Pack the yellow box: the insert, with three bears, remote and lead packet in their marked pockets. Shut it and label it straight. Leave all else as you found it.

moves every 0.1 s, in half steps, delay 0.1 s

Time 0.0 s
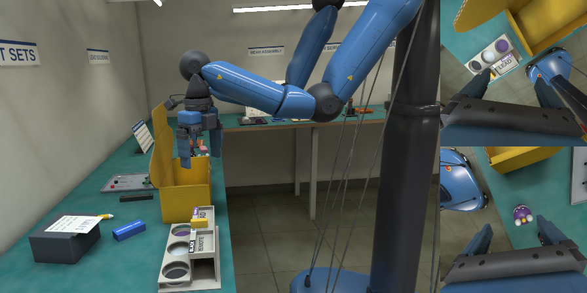C516 R481581540499600499400499508094e560534542 L482560432499600500568501573094e558527434

hold
R503494510500504504500 L502500498500508502500
R509486527501512508500 L501504494499518506493
R515476545501520512500 L503508488497532510500
R520468556502526518500 L504508483497546512496
R521464564502530520500 L504510481495554515500
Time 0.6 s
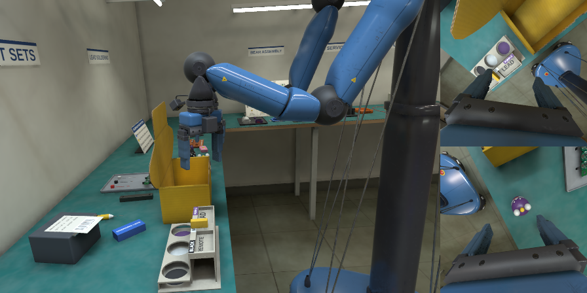C516 R483577548492600501402492519094e564536544 L482561430493600499580506559083e561528434

R521462566502530520500 L504510481494556517495
R519462566500530520500 L502512480492556517500
R521464566498530520500 L502512480490554515495
R521464566498530520500 L502512482488554515500
R519464566498528520500 L504510479486556516496
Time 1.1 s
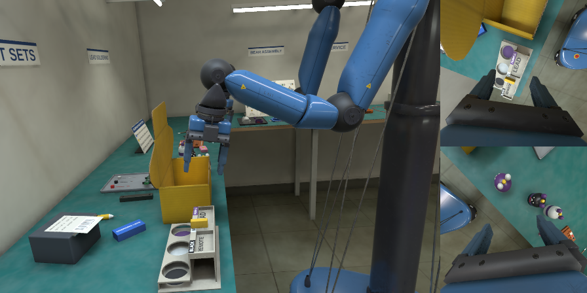C516 R489567566473596505415473546094e576539547 L483564424478598500597522509073e570533432

R521464566496528521500 L504510479484554516500
R521462566494528523500 L502510482482554516495
R521462564494528523500 L504510479480554516500
R521462564492528521500 L504512479480552516495
R519462566490526523500 L504512481478552516500
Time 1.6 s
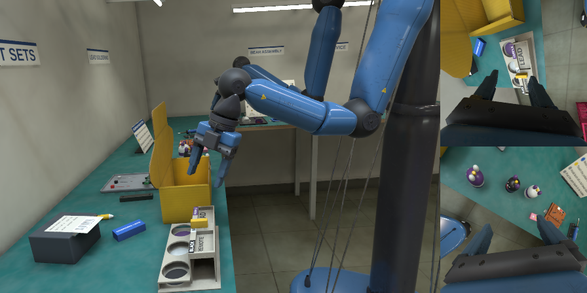C516 R494556585455589510438461568094e584541548 L483567419463593499583533455059e579537432

R519462566490526523500 L502510480476552517496
R521462566490526523500 L502510482473550515500
R521462566488524523500 L504510479471550515495
R521462566488524523500 L504508479469548515500
R521460566486524524500 L504510481469548515496
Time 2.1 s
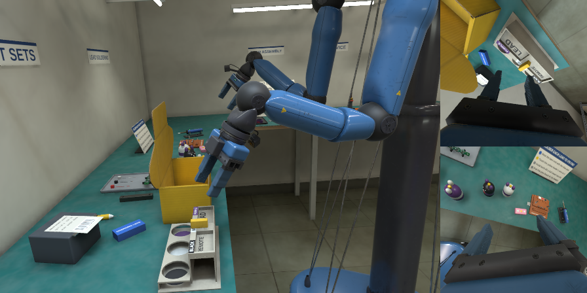C516 R500545603439578514467459585094e588541550 L484570413448586499546526415050e589540432

R521460564486522524500 L504510481469546515500
R521462564486522524500 L504508481467542515500
R518468554486518520500 L502508484471534511500
R514476541490512515500 L501506490481524508500
R508486523495508509500 L501504494488514505500
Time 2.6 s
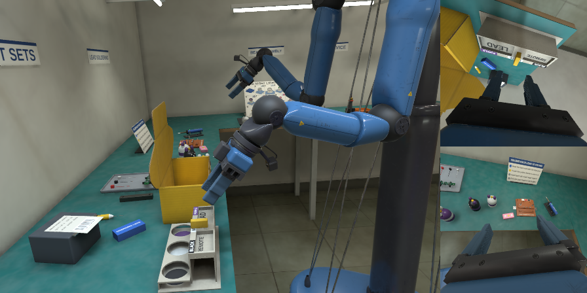C516 R506535620427566517492467594094e587541555 L485573408437578498507503400046e597541433

L502500498496506502497
R500498502 L500500500500502500497
R500500500 L500500500500500500497
hold
hold
L498502500
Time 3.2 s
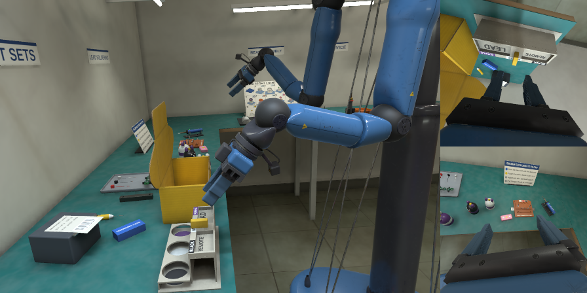C516 R506534622426565518495468594094e587540556 L485573408436576498503500400043e598541433

L490520499
L482540498500498500495
L476552497
L476556497500500498494
L482550498
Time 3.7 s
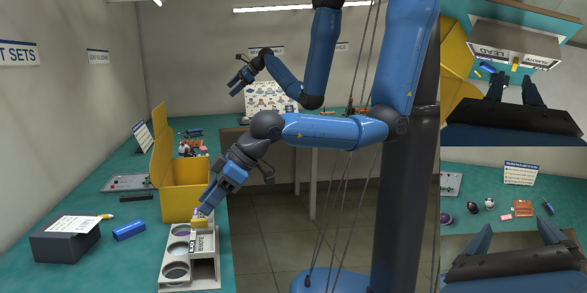C516 R507534622426565518495468594094e587540556 L481581407436576498503500400038e596541432

L488536499500500500494
L494520501
hold
hold
L502498500500500500494
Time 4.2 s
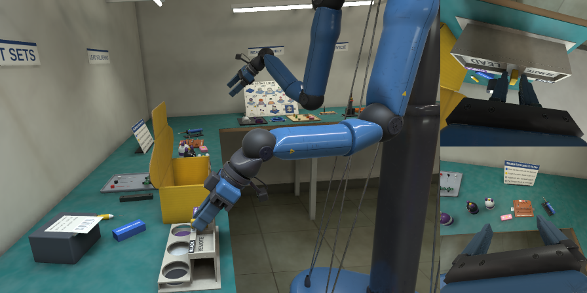C516 R506534622426565518495468594094e587540556 L478590407436577498503500400026e592540431

hold
L500500498500500500494
hold
L500500500500500500495
hold
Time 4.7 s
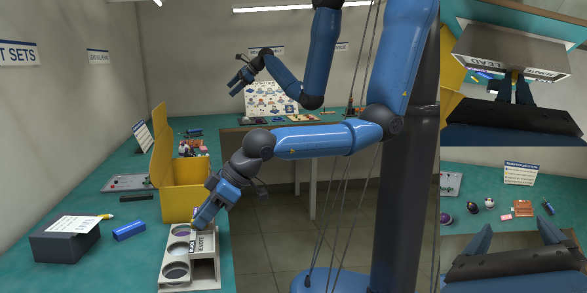C516 R506534622426565518495468594094e587540556 L478589407436577498503500400014e592540431

L500498500500500500496
hold
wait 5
L500470500
L500440500
L502418500
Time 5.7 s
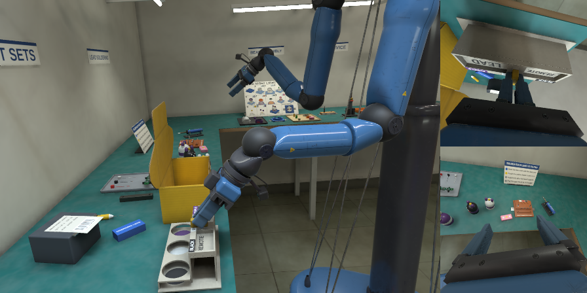C516 R506534622426565518495468594094e587540556 L478587407436577498503500400011e592540431

L502406498
L502398500
L503396508
L508408535
L511424565
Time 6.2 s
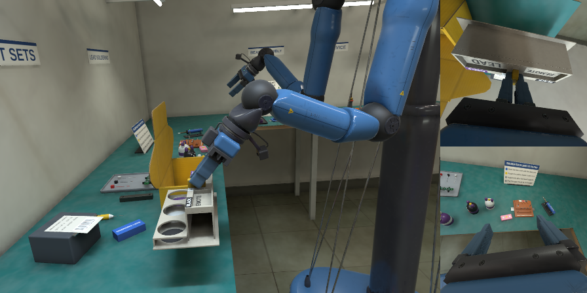C516 R506534622426565518495468594094e587540556 L479561408436577498503500400011e590540431

L511440587
L508456600
L501474604
L493492605
L487504606
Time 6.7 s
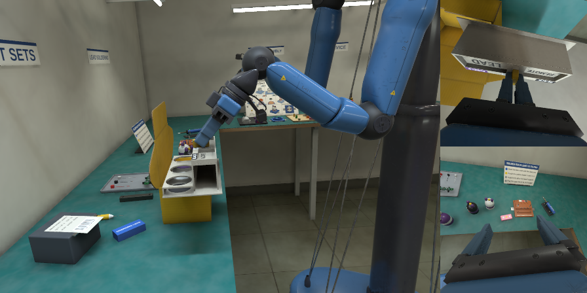C516 R507534622426565518495468594094e587540556 L481546431436577497504499400011e588540435

L483514604
L480522603
L478526603
L476526601500502502500
L478526595
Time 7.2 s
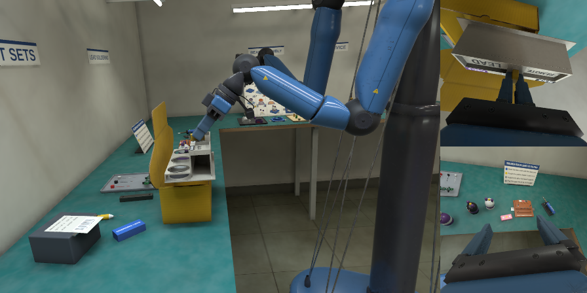C516 R506534622426565518495468594094e587540556 L476551461436577497504500400011e584538443

L482522576
L487516554
L495508527
hold
hold
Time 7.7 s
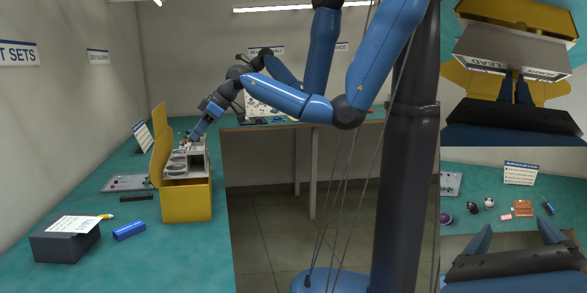C516 R506535622426565518495468594094e587540556 L472556479436577498503500400011e579536449

hold
hold
hold
L494512501
L488526501
